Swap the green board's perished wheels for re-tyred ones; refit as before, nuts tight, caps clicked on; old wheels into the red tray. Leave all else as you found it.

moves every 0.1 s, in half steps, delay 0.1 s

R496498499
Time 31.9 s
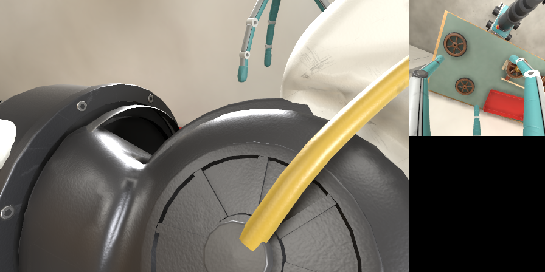C522 R536522379500600500410500544175t500404700i583548700m417548700e576465301

hold
R497500500e504500498
R498500499e505494496
Re505486496
Re507482498
Re507478498
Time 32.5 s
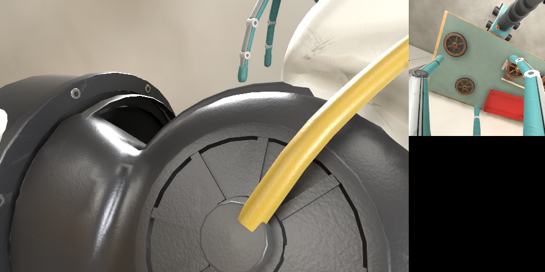C522 R536523379500600500410500544175t500404700i583548700m417548700e576463301

Re507474498
Re507472498
Re507470498
Re508472499
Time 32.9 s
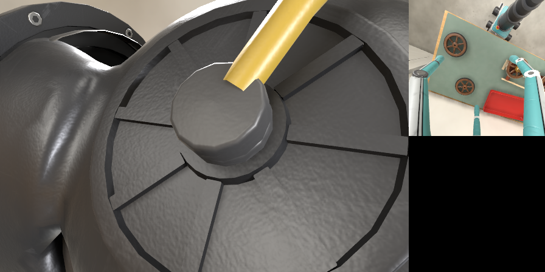C522 R536523379500600500410500544175t500404700i583548700m417548700e576458300

Re508472499
R496498499e508474499
Re506478499
Re506484499
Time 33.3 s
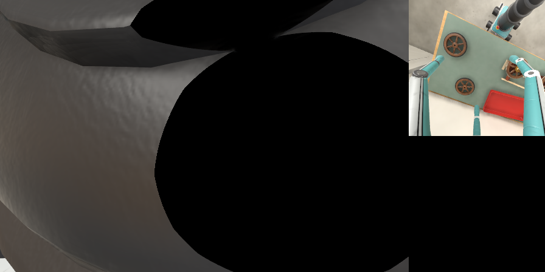C522 R536523379500600500410500544175t500404700i583548700m417548700e577452301

hold
R497496498e504494498
hold
hold
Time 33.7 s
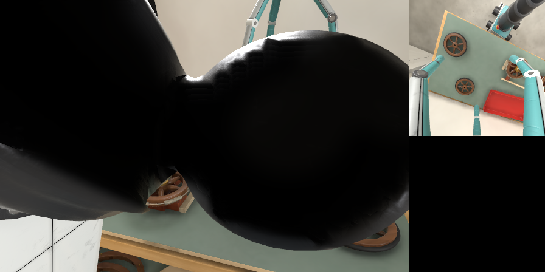C522 R536523379500600500410500544175t500404700i583548700m417548700e577449301

hold
hold
B500502500
B500509502
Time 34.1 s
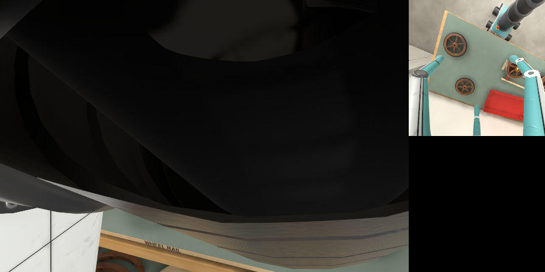C522 R536523379500600500410500544175t500404700i583548700m417548700e577449301

B500521505
B499534507
B498545509
B498553511
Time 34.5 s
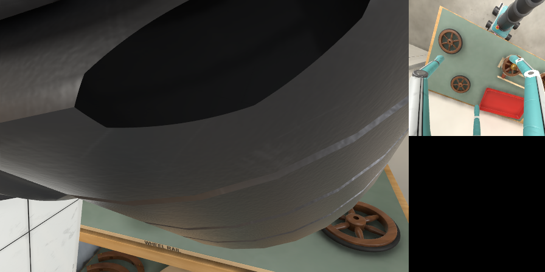C522 R526523384499600500410499543175t500404700i583548700m417548700e569448307

R488496503 B499559512
B499562513
B498563513
B498561513
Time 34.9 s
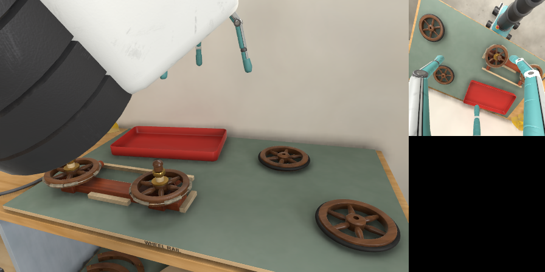C522 R495522399500600500408500539175t500404700i583548700m417548700e544448322

B498556512
B498550511
B499542509
B499532507
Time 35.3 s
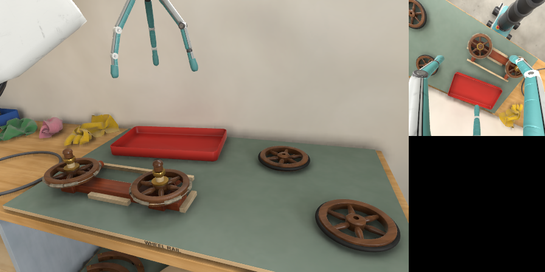C522 R469522410500600500407500536175t500404700i583548700m417548700e521449334

B499520504
B500508502
hold
hold
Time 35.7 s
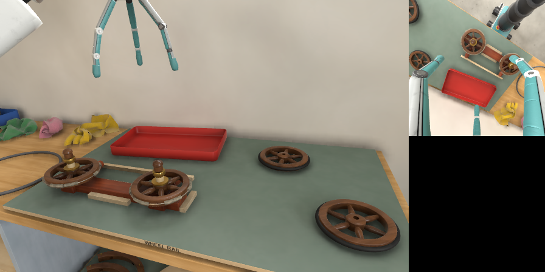C522 R461522413500600500406500535175t500404700i583548700m417548700e512449338

hold
hold
hold
hold
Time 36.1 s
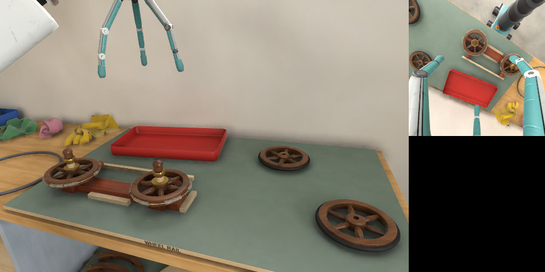C522 R463523413499600500406499535175t500404700i583548700m417548700e512449338

hold
hold
hold
hold
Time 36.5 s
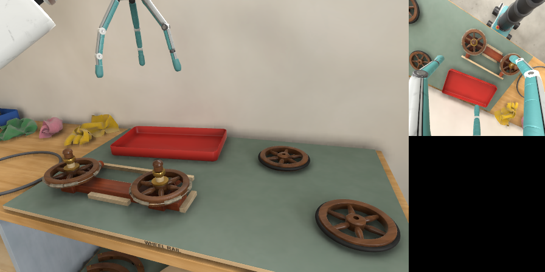C522 R462522413500600500406500535175t500404700i583548700m417548700e511449339

hold
hold
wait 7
R497500498
R496506492e510514500
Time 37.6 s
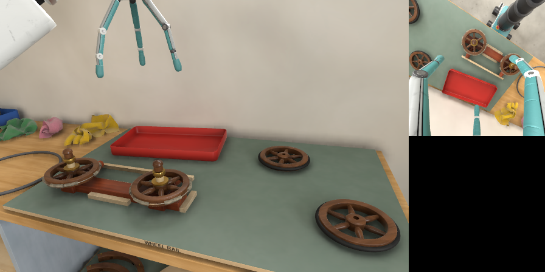C522 R462522413500600500406500535175t500404700i583548700m417548700e511449339

R494520481497498500500e523532500
R494536468495496504500e536554499
R498548456495496504500e546572495
R503556445495496504500e556592489
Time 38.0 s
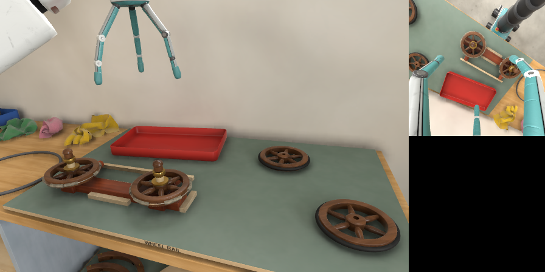C522 R462527409498600498406499534175t500404700i583548700m417548700e514453339

R510560440e557598480
R515558439e556602472
R521554441501502498500e551602465
R523548445504506498500e544592458
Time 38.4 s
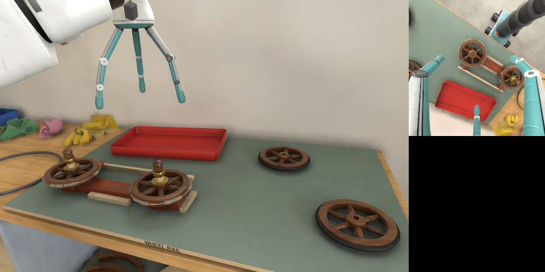C522 R464538398497600497405499532175t500404700i583548700m417548700e524470336

R526540452505508496500e535576456
R523528462504508495500e526558462
R516518475e518542473
R507508488e510524483
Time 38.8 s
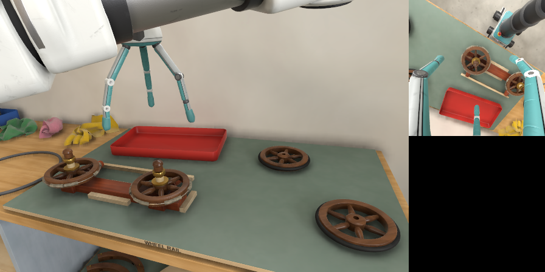C522 R469546391499600500407499537175t500404700i583548700m417548700e531484329

R499502494501500498500e506510489
Re504504491
hold
hold
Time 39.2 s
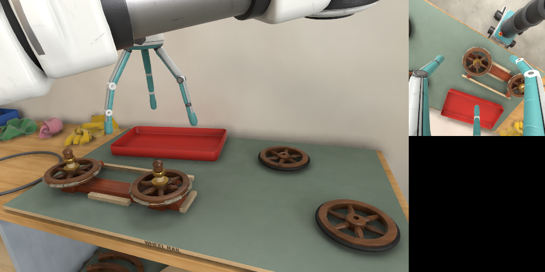C522 R470546390500600500407500537175t500404700i583548700m417548700e532487328

hold
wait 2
R494494498
hold
hold
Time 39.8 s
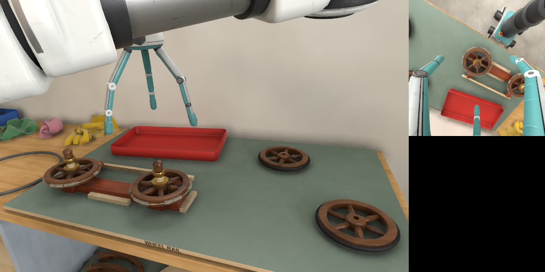C522 R470546390500600500407500537175t500404700i583548700m417548700e532487328

hold
R496520499500498500500t500501500i499500500m501500500
R496546499500494500500t500507500i494497500m506497500
R496578499498488499500t500512500i490494500m510494500
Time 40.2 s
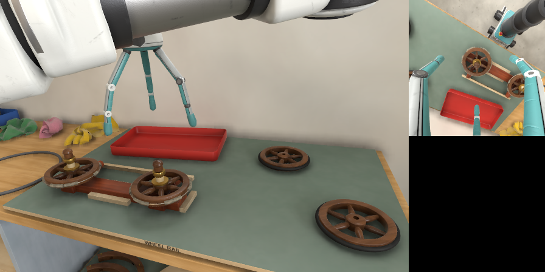C522 R470548390500600500407500536175t500405700i582548700m418548700e532487328

R497592498498486499500t500511500i490494500m510494500
R497580498500488500500t500511500i491494500m509494500
R497556498502490501500t500511500i491494500m509494500
R497528498t500511500i491495500m509495500
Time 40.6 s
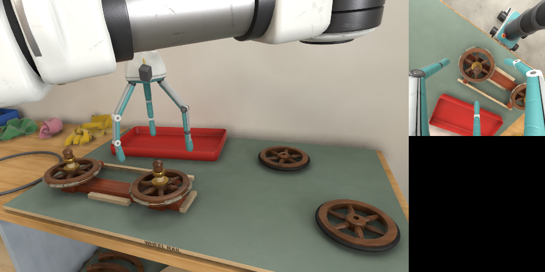C522 R470563390500600499404500529146t500421700i569540700m431540700e532493329

Rt500511500i490495500m510495500
Rt500511500i490495500m510495500
Rt500511500i490494500m510494500
Rt500511500i490494500m510494500
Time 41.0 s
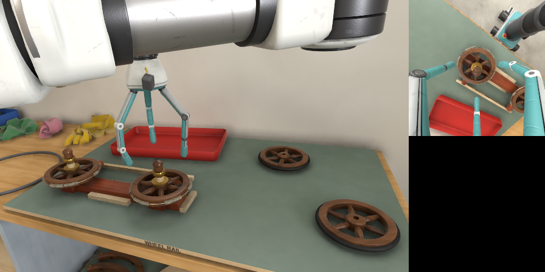C522 R469566389500600500404500527117t500436700i556533700m444533700e533495328

Rt500511500i490494500m510494500
Rt500511500i490494500m510494500
Rt500512500i490494500m510494500
Rt500512500i490494500m510494500
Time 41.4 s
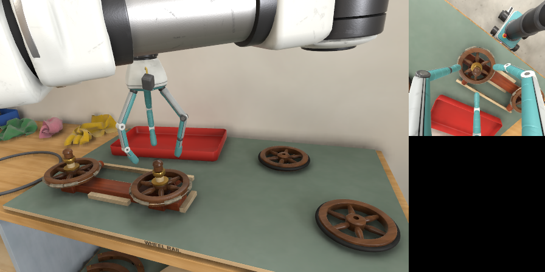C522 R469566389500600500404500527088t500450700i544525700m456525700e533495328

Rt500512500i490494500m510494500
Rt500512500i489494500m511494500
Rt500505499i494497499m506497499
Rt500519496i477487494m523487494
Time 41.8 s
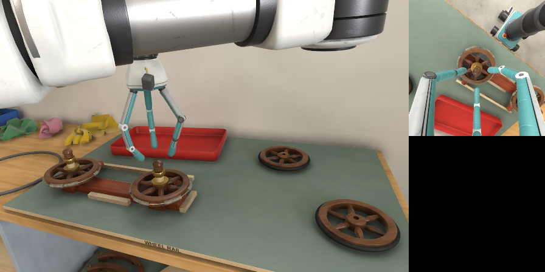C522 R469566389500600500404500527057t500466700i531518700m469518700e533495328

R498500499t500504500i497498500m503498500
R498508496500504500500t500499501i500500501m500500501
R499520494498508499500t500495502i507504503m493504503
R499540494500514500500
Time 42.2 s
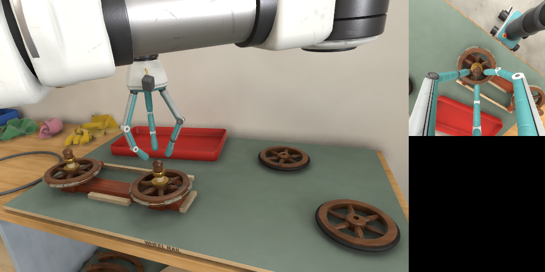C522 R470567389500600500404500528044t500471699i524514699m476514699e533495328

R497558498500518500500t500501500
R497558498500518500500
R498546499501514498500
R497524500
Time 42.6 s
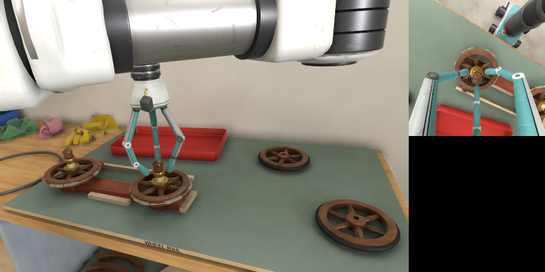C522 R470577389500600499408500538045t500472699i525515700m475515700e533499328

hold
R497500498500500500500
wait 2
Rt500503500i497498500m503498500
Rt500508500i493496500m507496500
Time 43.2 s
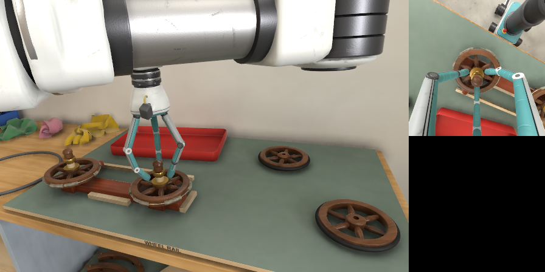C522 R470579389500600500408500540045t500472699i525515700m475515700e533501328

R496496499t500512500i489494500m511494500
Rt500505499i493496498m507496498
Rt500499500i499499500m501499500
Rt500507498i492495498m507496498
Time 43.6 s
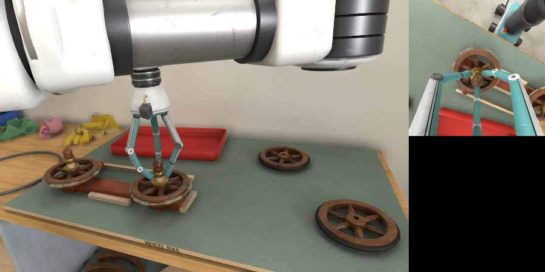C522 R470579389500600500408500540027t500479699i517510699m483510699e533501328

Rt500516495i483490494m517491494
Rt500523492i475485489m525486489
hold
R497496500500490500500m525486490
R497496500500480500500t500520494
R497496500500468500500i477484490m525487490
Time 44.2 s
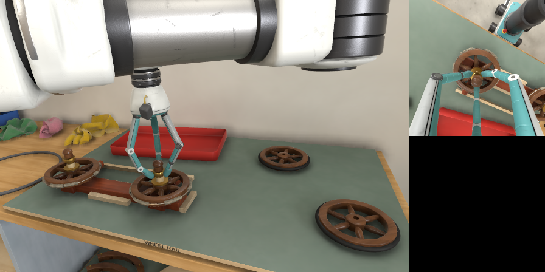C522 R470579389500600500408500538024t500482699i515510699m484508699e533501328

R496496499500462500500e502496494
R496496499500458500500t500520493i478482490m526489490
R496496499500456500500i479480490m527491490
R497496498500456500500i480478490m528493490
